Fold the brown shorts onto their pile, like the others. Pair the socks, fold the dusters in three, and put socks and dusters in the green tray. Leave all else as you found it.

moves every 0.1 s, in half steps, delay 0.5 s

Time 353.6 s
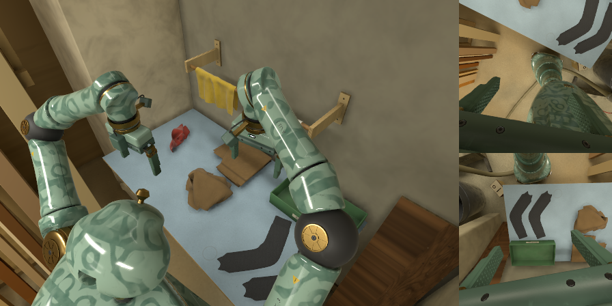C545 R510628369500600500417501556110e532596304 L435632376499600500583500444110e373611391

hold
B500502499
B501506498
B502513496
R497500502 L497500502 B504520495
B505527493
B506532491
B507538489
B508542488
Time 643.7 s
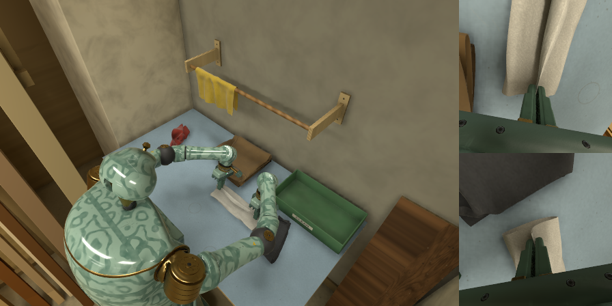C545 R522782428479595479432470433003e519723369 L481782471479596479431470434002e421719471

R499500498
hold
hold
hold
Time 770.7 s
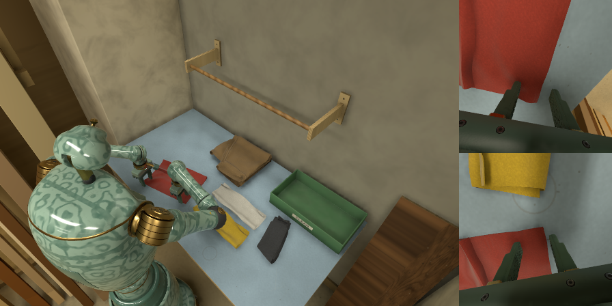C545 R432785460500600500454500411044e477744405 L381785487500600500454500411046e309725490

R500512497 L500514500
R499516496 L500516500
R499516496 L502514499
R498510497
L499504498
hold
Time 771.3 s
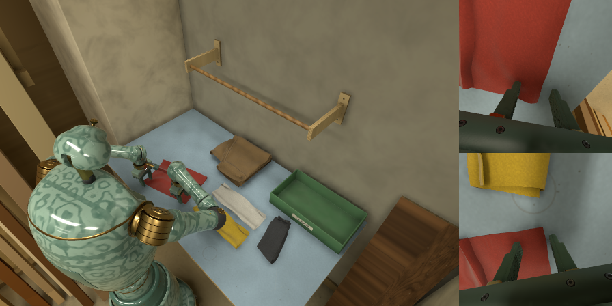C545 R432786460500600500454500411044e477745404 L381786487500600500454500411046e309725490

hold
R500506500498500501496 L498504501498500501494
R501506504498500501491e493506498 L501504504498500501489
R501506504e492506499 L502504506
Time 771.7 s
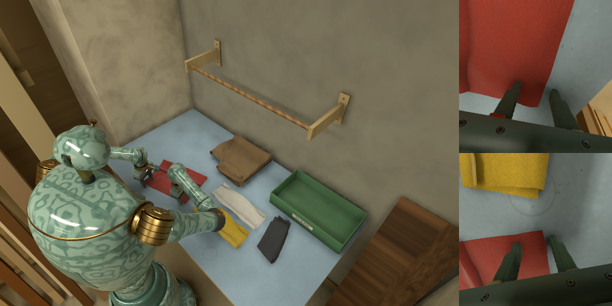C545 R432788459500600501454501411045e477746403 L382788487501600500454501411047e309726489

R502506503498500501494 L502504506498500501494
R504506505 L502504506
R504506505498500501495 L501504504498500501495
R505506506 L502504506
R504506505498500501495 L502504506500500500495
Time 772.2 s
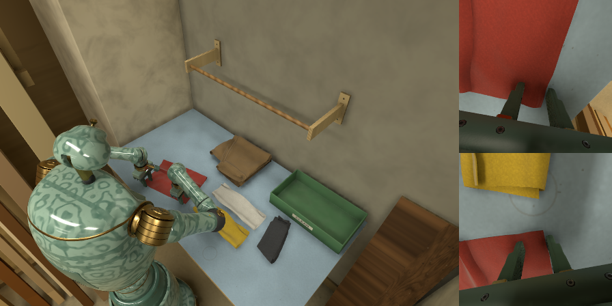C545 R432788460500600501454501411035e476747403 L382788488501600501454501411035e309726489

R504506505 L502504506
R504506505498500501495 L502504506500500500495
R505506506 L502504506
R504506505500500500496 L502504506498500501496
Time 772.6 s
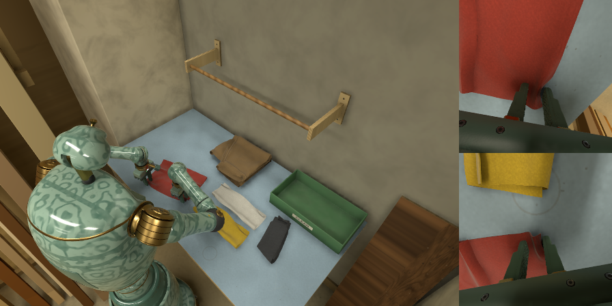C545 R432788461500600501454501411024e476747403 L382788489500600500454500411024e310726489

R505506506 L502504506
R504506505 L502504506
hold
hold
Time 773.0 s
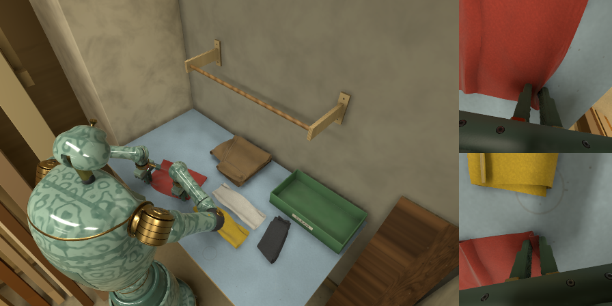C545 R433788462500600501454500411013e476746404 L383788490501600500454501411013e310726489

hold
R501506502498500501495 L500504503500500500495
L500504503500500500495
hold
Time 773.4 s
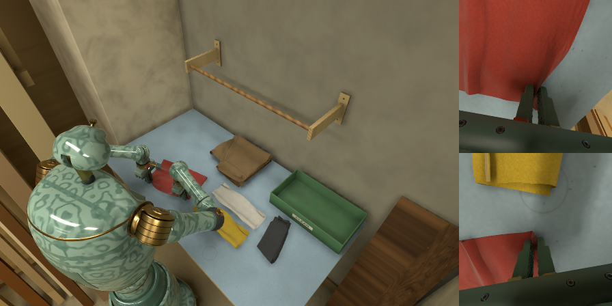C545 R433788463500600501454501411008e475746404 L383788491500600500454500411009e311726490

hold
hold
R500506500500500500490
hold
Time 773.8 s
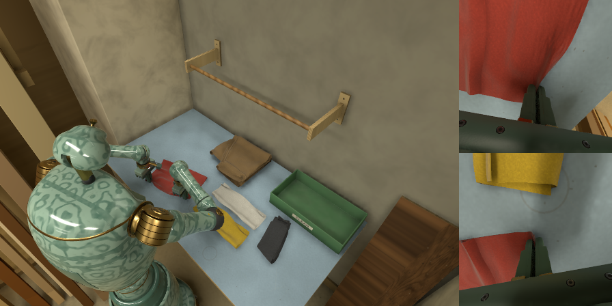C545 R434788463500600500454500411003e475746404 L384788491501600500454500411002e311726490

hold
hold
hold
hold
hold
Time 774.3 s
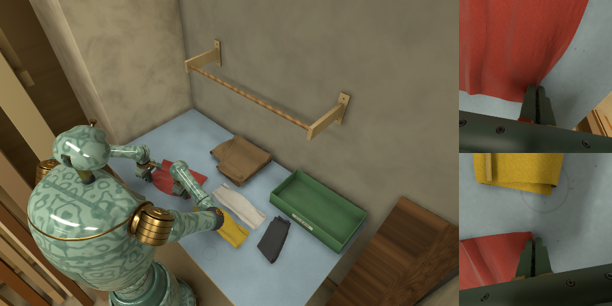C545 R434788463500600501454500411003e475746404 L384788491501600500454500411002e311726490

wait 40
R501496502 L500496500
R502486503 L500486503
R505474506 L502472506
R506466508 L505464509
R510464513497500500500 L504466512498498501500
R511468517496500501500 L505468516497498502500
R512472521495500504500 L509470518495500504500
R513472523495500504500 L512472521494500502500
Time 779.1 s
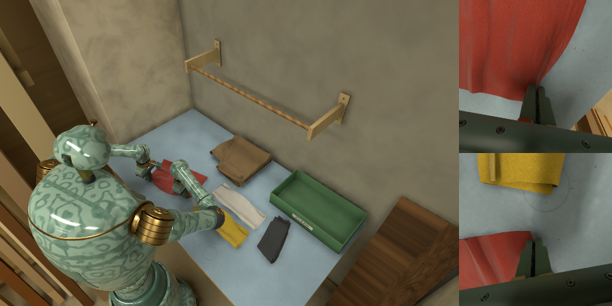C545 R434786464500600500454500411003e476745405 L384786492500600500454500411002e311725490

R516476526492500503500e495482522 L513478526492500503500
R515482529492500503500 L511484527492500503500
R515488529492500503500 L514488527492500503500
R517490530494500505500 L515490529492500503500
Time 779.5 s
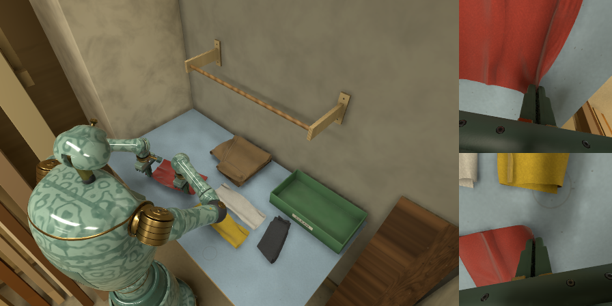C545 R436779467499600498454498411003e478740409 L385779495499600498454498411002e312721492

R517494530494500505500 L515494529494500505500
R517498530492500503500 L515498529492500506500
R517506530491500505500 L515504529491500505500
R517510530491500505500 L514510527491500505500
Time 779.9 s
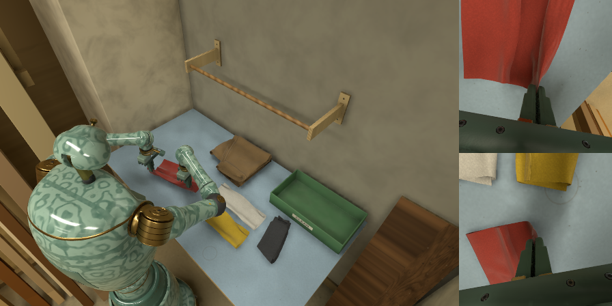C545 R440775473496600492455491411003e477735415 L388775501497600492454492411002e318717495

R515514529492502503500 L513514526491500505500
R516516526492502503500 L513516526492500503500
R514518524492500503500 L513520523492500503500
R512520524492500503500 L512522521494500505500
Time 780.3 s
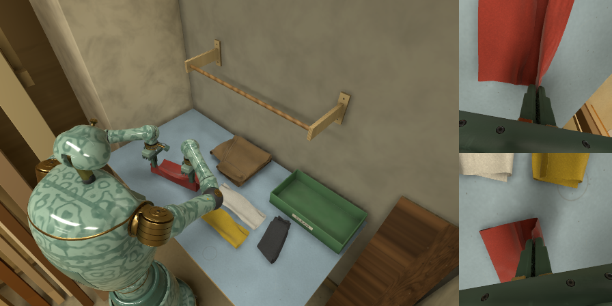C545 R443774479493599487455485412003e475732419 L391774507493599487455485412002e323716496

R512526521492500503500 L511526520494500505500
R509528518494500505500 L508526517492500503500
R507524512497500502500 L504524512
R503518508498500501500 L503518508498500501500
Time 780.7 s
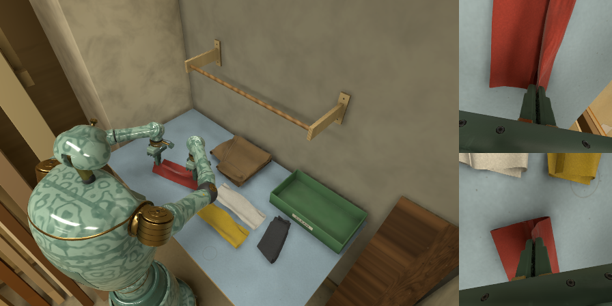C545 R446777486489597480455477414002e469730425 L394777513490598480455478413002e332717495

R502508503
hold
hold
R499500498
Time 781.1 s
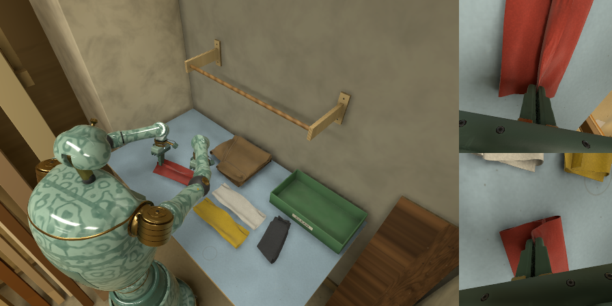C545 R448783490486596474456471415002e461726431 L396783517487596474456471415002e341719493

L500500500
hold
hold
hold
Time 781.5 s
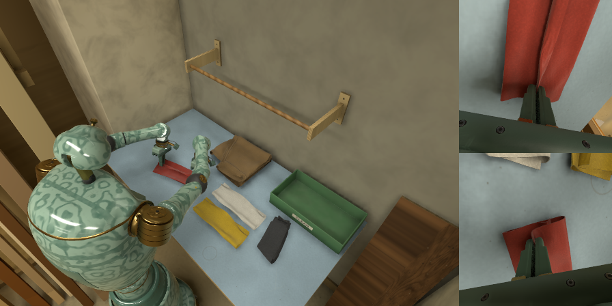C545 R449785491486596474456471415002e458724433 L396785517487596474456471415002e344720493

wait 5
R502500506506500495500 L502500506506500498500
R506500511512500493500 L506500511512500493500
R506498508509500495500 L505498509
L501498502503500498500
hold
hold
hold
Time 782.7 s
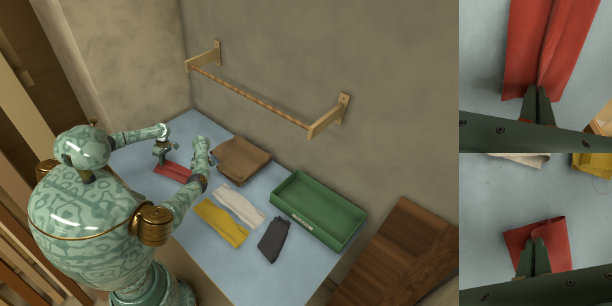C545 R449785491487596476456473415002e458725432 L397785518487596476456473415002e343720493

hold
hold
R500498503503500498517 L502498503504500499517
R503498508509500495519 L505498509508500497519
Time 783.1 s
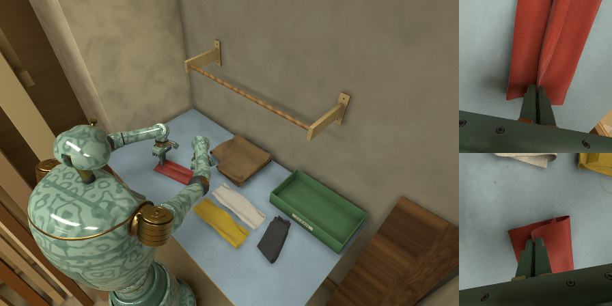C545 R450785493489597480455477414002e460726431 L397785519490597480455477413002e342720493

R511502520517500492500 L511500520517500492500
R519504531523500487500 L516502533524500488500
R518498532524500486500 L516500533526500487500
R514492527523500487503 L513492526523500487503
R510478515518500491500 L508478514517500489500
R502466506512498496500 L505466506512500493500
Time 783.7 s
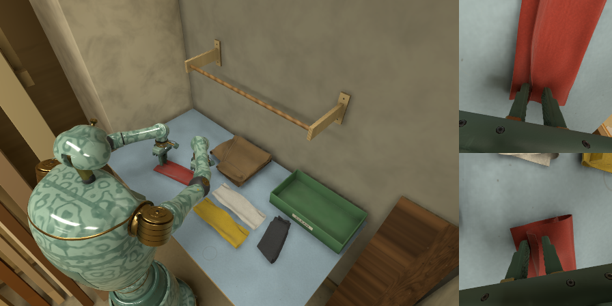C545 R450785494492598484455482413021e461726431 L398785521492598484455482413021e341720493

R501464502508500497500 L501462502508500497500
R500468500505500496500 L500468500504500499500
R500480500 L500482500502500499500
L500492500
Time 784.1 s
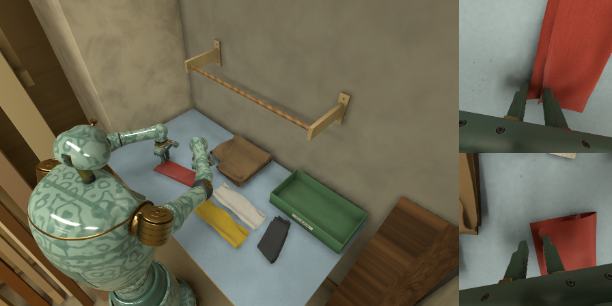C545 R454783501501600502454502411024e465729427 L401783527501600502454502411024e336721494

hold
hold
R500496497500492500503 L498496497503510500503
R501492494502482499506 L495494497503520500506
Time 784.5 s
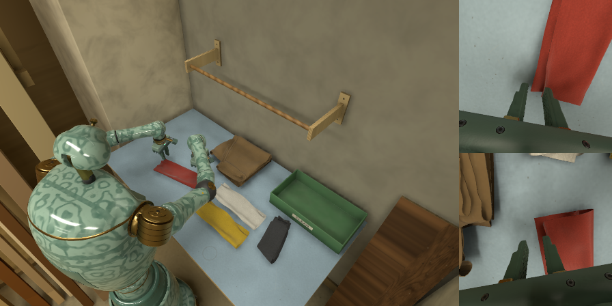C545 R454777501503600506454507411024e467728426 L402777528503600506454507411024e334718495

R500490490502472496500 L492492493504528502500
R498490488501466494503 L491488492504534502503
R500490487499462496500 L489490493504536502500
R498490488499462496503 L491492495504538502503
R498492488501462494500 L491492492502538503500
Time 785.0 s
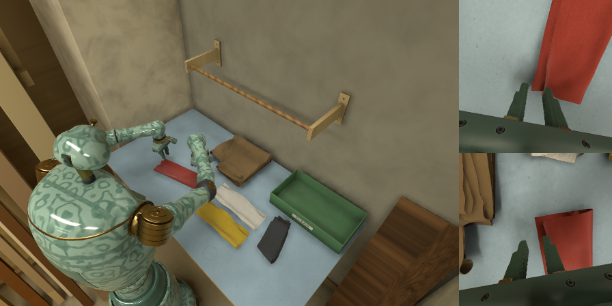C545 R454777501503600506456507410026e468728426 L402776528503600506452507413028e333718495

R498494488502462496503 L491492492502538503500
R498496488502462496500 L493494491504538502500
R498496488501462494500 L493496491504538502505
R498496488501462494500 L491498492504538502500
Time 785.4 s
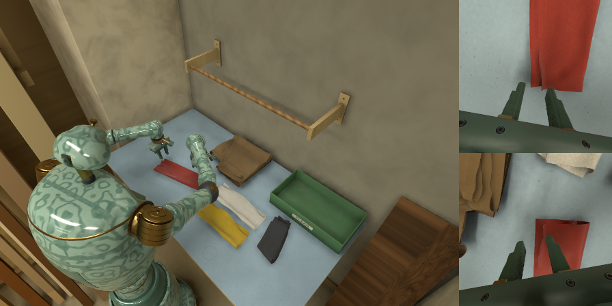C545 R454774498505600508482509402037e471729424 L400775526504600509430509429037e329718495

R496498488499462496504 L491498492505538503500
R497500487499462496500 L493498491505538503500
R498500488499464496500 L493500491504538505503
R497502487498464494500e503512490 L493502491504538505500
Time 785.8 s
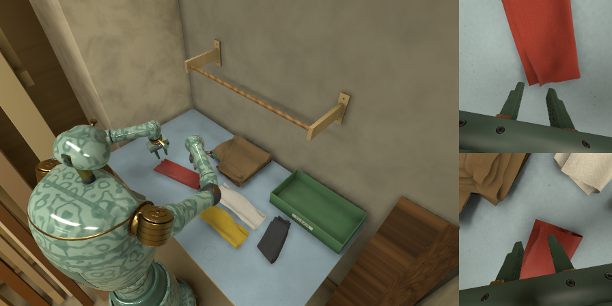C545 R454773496506599511511510401039e474730422 L398773525505599511413510452042e326718495

R497504487498462494503 L493504491504536505500
R496506488498462494500 L493506491504536505500
R496506488498462494500 L493506491504538505503
R497508487498462494500 L493508491504538505500
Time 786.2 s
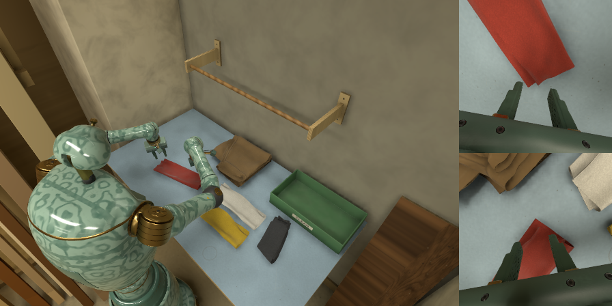C545 R453773494507599512535509407043e475731420 L396773523506599513404509475041e323719495

R497510487499464496503 L491510492504538505500
R496510488501464494500 L493512491504538505500
R496512488499464493500 L493512491504536505500
R497510490499470496500 L494510492502528503500
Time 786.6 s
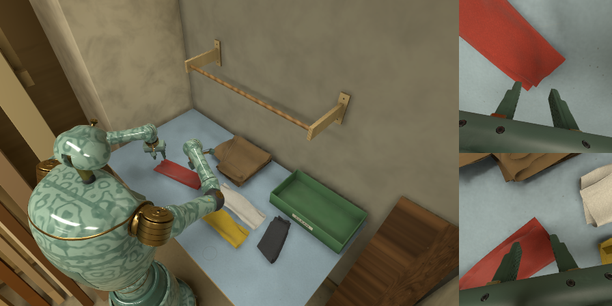C545 R453774491507599513560506420046e476733418 L395774521507599514400506503044e321720494

R497508492498478497500 L495508494501520502503
R498504497499488498500 L498504497501512502500
R499500498
hold
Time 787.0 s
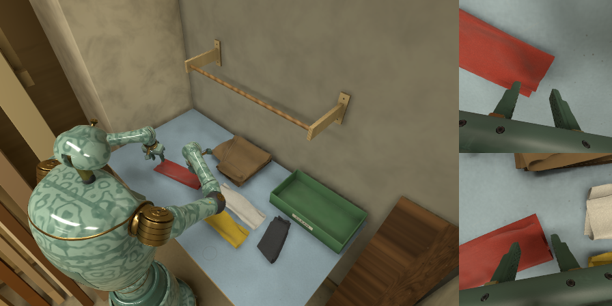C545 R452776489508599515580503440049e477734415 L393776520507599515405502531047e319722493

hold
hold
hold
R497510500501500502500 L502508499499500498500
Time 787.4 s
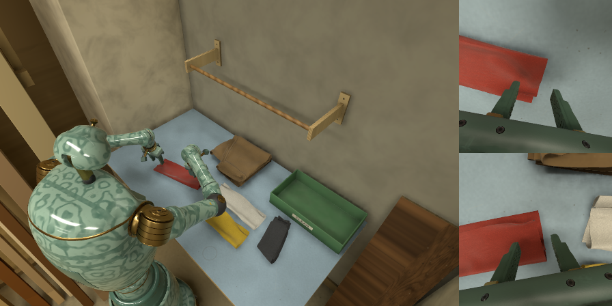C545 R451778488508599515589500454049e478735414 L392778518508598515411500546050e317723493

R497520500502500503500 L503520498498500497500
R496532501502502503500 L505532496496500495500
R496538501504502505500 L505538496498502494500
R496534501 L503534498499502496500
R497524500502500503500 L503524498499500496500
R497512500
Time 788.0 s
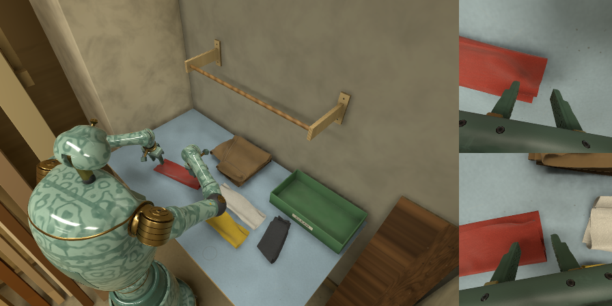C545 R451779488508599515589500454049e478736414 L392779518508598515411500546050e317723492

L500502500
hold
hold
R500504500 L499504498
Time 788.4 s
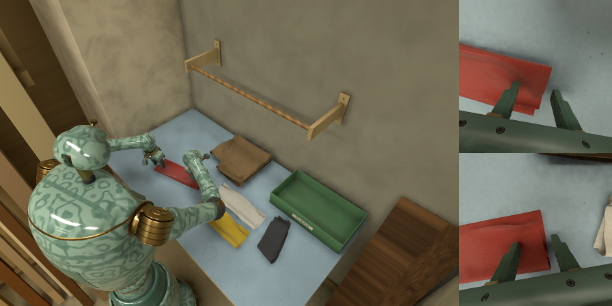C545 R451786488505598517588504453049e476739412 L393786518512598513412504547050e317727491

R500506500 L500506500
L500506500
hold
hold
R498506501498502501495 L502506499500500503494
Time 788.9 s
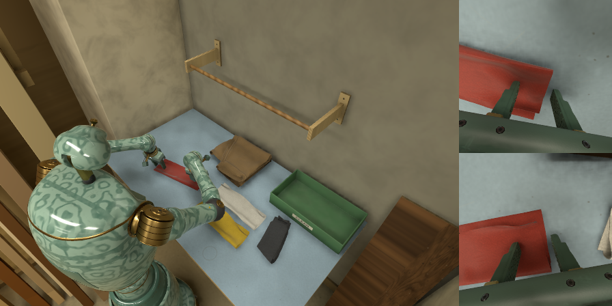C545 R450787488504598518588505453049e476740411 L394787518513598513412506547050e317728490

R496506501498502501489 L505506496500500503488
R494506502500500500500 L505506496
R494506502499498498494 L503506498500500500494
R494506502499500498500 L505506496
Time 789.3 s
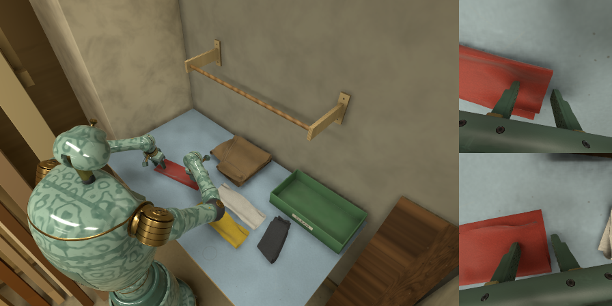C545 R450788488504598518588505454049e476740411 L394788518513598513412506547050e317728490

R497506502499500498494 L503506498501500502494
R495506504 L508506497
R495506504499500498494 L505506496501500502494
R494506502 L505508496
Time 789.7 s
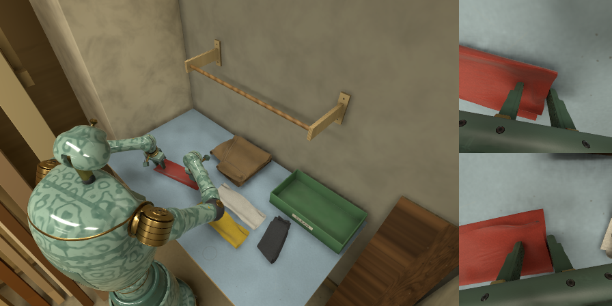C545 R449788488503598518588506453033e476740412 L395787517513598512412506547033e318728490

R494506502500500500495 L503508498498500501494
R494508502500500500500 L505508496
R495508504499500498494 L505508496501502502494
R494508505 L506508495501502502500
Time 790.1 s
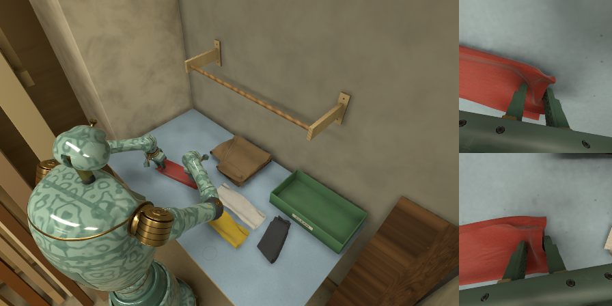C545 R448787489503598518588506453022e475740413 L396787516513598513412506547022e319728490

R495508504 L505508496
hold
hold
hold
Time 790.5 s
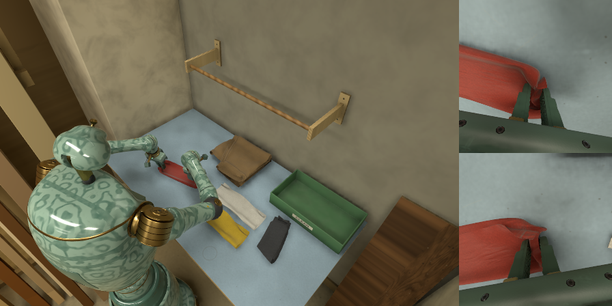C545 R447787490503598518588506453013e474740413 L397787516513598513412506547012e320728490

R497508500500500500494 L503508498500500500494
R496508501500500500494 L505508496500500500494
R497508502500500500494
L502508499498500501500
hold
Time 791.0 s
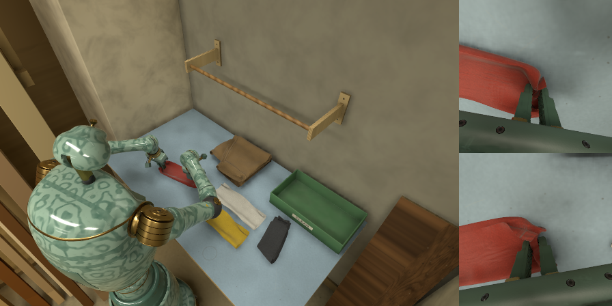C545 R446787490504598518588505453013e473740414 L398787516513598513412505547012e321728490

hold
hold
hold
R500490500 L502490499
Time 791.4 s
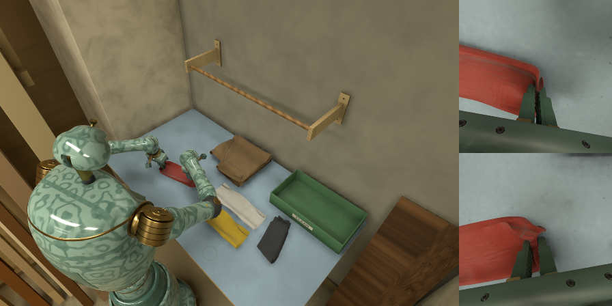C545 R446787490504598518588505453011e473740414 L398787515513598513412505547004e321728490

R500468500 L500468500
R501444502 L501444502
R504428499 L503428498502498499500
R518424501500498497500e516470510 L516424498503498500500
R534426504501498494500 L531426501504496502500
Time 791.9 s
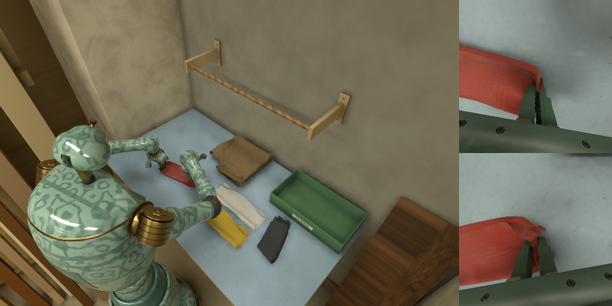C545 R445787490504598518588505453011e473740414 L398787515513598513412505547004e321728490

R546432507501496494500 L547432501505496503500
R555438508502496496500 L553440499505496503500
R561452505502496496500 L556452496506496501500
R563464506502494496500 L559462497504494499500
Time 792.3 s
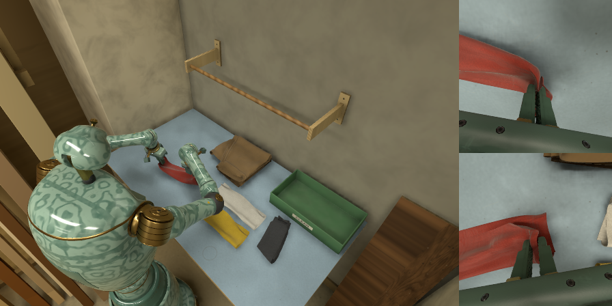C545 R447773491504598518589505454011e476734416 L400773515513598514411505546004e321721494

R569474509502494496500 L563472499504492499500
R572478509502494496500 L566478499506492501500
R565486507503494498500 L560486498506494501500
R549492507503496498500 L546492497
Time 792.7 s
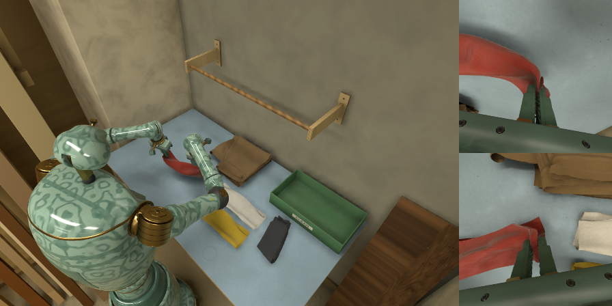C545 R458760492508598520590502457011e482727417 L410760515510598518410502544004e333714496

R525496503 L524496498502498499500
hold
hold
R499500498
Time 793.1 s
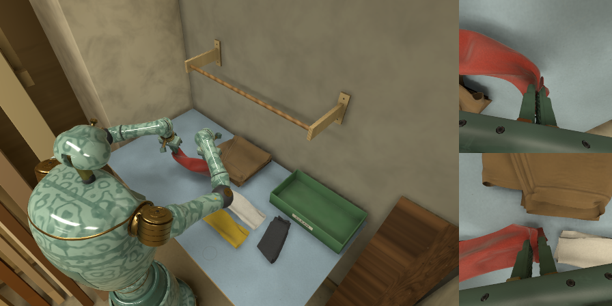C545 R473756494509597521592500461011e486723415 L424756515509597522408500539004e347710495

R500500500500498500500
hold
hold
hold
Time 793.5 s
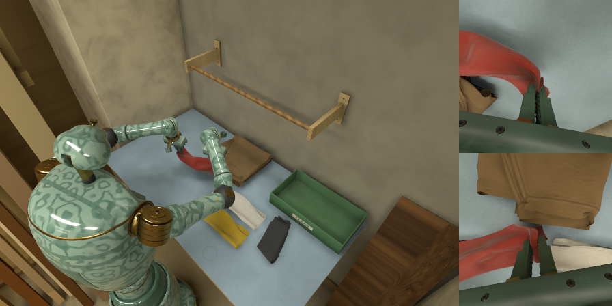C545 R476755495509597522592500462011e487723415 L427755515509597522408500538004e350710494

hold
hold
hold
hold
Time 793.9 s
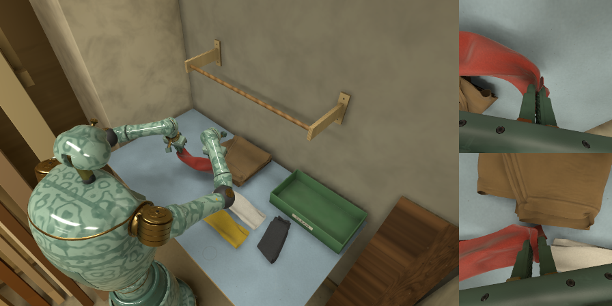C545 R476756495509597522593500462011e487723415 L427756515509597522408500538004e350710494

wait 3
B500499499
B501494496
B503484490
B506473483
B508463475
B509454469
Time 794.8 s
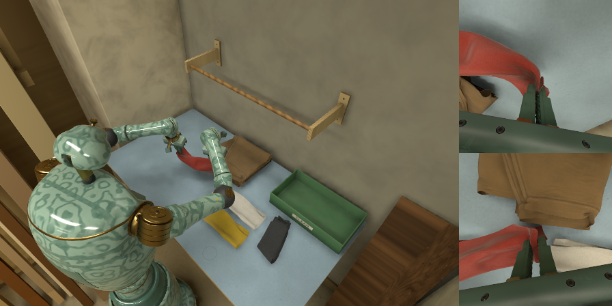C545 R476756495509597522593500462011e487723415 L427756515509597522408500538004e350710494

B510446464
B510440461
R502500496 B511437458
B512434456
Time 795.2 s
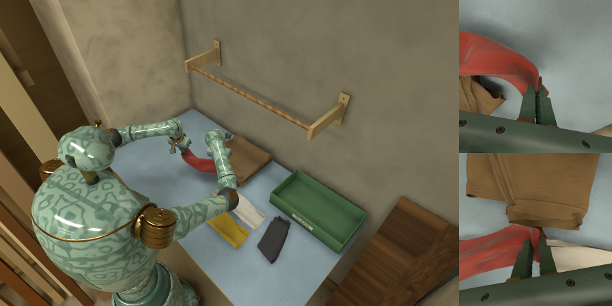C545 R485755491510597522592499460011e493723410 L436755512510597522409500541004e359710493

B512433456
B512433456
B511437458
B510441460
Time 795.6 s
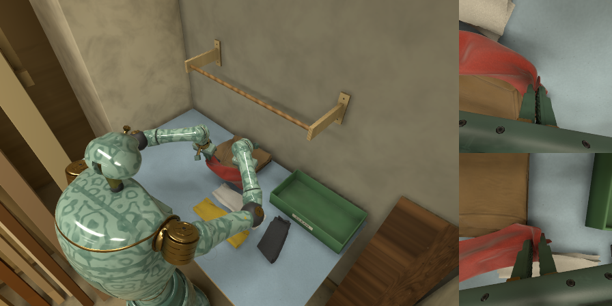C545 R517756472512597521587500451011e517723391 L471756498512597521413500550004e392710487

B509447465
B509455470
B507464476
B505475483
